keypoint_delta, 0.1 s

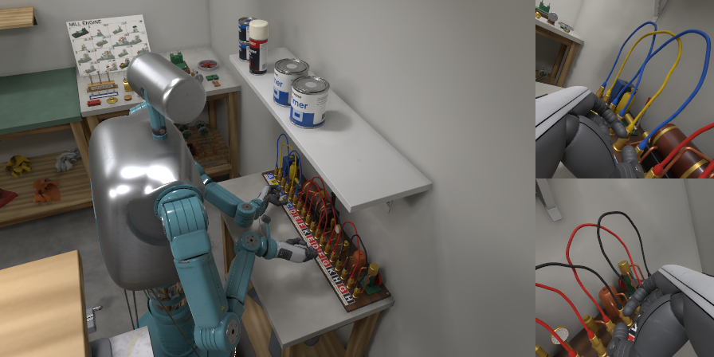R 165 1014 858, 61 43 67, 74 1 -67, 4, tips 18 33 106, 18 61 108, 7 44 74. L 104 1049 1132, 91 33 26, 28 1 -96, 6, tips 18 -32 107, 18 -61 108, 6 -44 66. Base. Camera 1131, 2 65 76, 100 -3 0

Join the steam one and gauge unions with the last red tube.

R486498494505498498498498503t500501500i500500501m500500500 L447475531500508474508508466t500500500i500500500m500500505 B500500500
